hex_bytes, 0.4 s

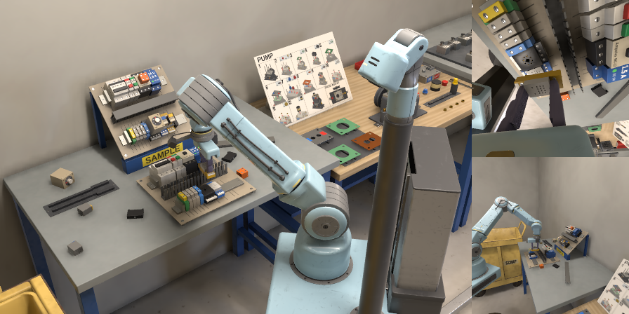R -124 973 1446, 0 100 0, -45 0 89, 35. Base. Camera 1089, -2 55 83, 100 3 0

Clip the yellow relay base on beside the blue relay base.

607780A817FD7FA656A4C800800800
